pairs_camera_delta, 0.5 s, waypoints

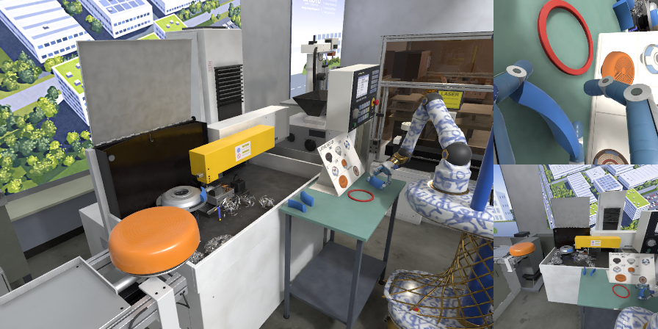R 734 92 1738, -77 63 -5, -56 -64 52, 80, tips 0 -63 146, 16 10 141, -52 33 145. Base. Camera 947, -4 -93 -38

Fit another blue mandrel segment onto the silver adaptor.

position x=-44 y=-67 z=-9 rotation rx=-0.8 ry=+3.2 rz=+3.9 grip=-38 thumb thumb_x=+1 thumb_y=+25 thumb_z=+0 index index_x=+4 index_y=+2 index_z=+3 middle middle_x=+23 middle_y=-32 middle_z=-2 | base forward=+0 left=+0 turn_left=+0.0
